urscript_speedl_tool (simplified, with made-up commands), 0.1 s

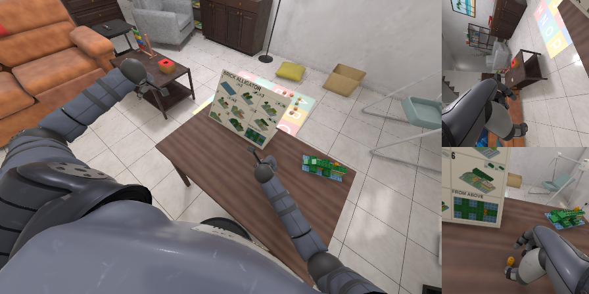R 203 689 339, -20 93 32, 86 0 52, 24, tips 15 19 124, 15 74 125, 6 43 74, -10 40 66, -21 39 59. L -350 430 567, -57 82 11, -19 0 -98, 34, tips 15 -13 124, 15 -80 125, 6 -44 74, -10 -40 66, -21 -39 59. Base. Camera 731, 0 84 54, 100 0 0

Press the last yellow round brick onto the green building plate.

right: speedl(in_tool([-0.027, -0.004, 0.045, 0.00, 0.00, 0.00]), a=5)
right: rq_move(202)
right: set_thumb([-0.001, 0.050, 0.000])
right: set_index([0.001, -0.037, 0.000])
right: set_middle([0.000, 0.000, 0.000])
right: set_ring([0.000, 0.000, 0.000])
right: set_little([0.000, 0.000, 0.000])
left: speedl(in_tool([0.000, 0.000, 0.000, 0.00, 0.00, 0.00]), a=5)
left: rq_move(166)
left: set_thumb([0.000, 0.000, 0.000])
left: set_index([0.000, 0.000, 0.000])
left: set_middle([0.000, 0.000, 0.000])
left: set_ring([0.000, 0.000, 0.000])
left: set_little([0.000, 0.000, 0.000])
set_base([0.000, 0.000, 0.00])
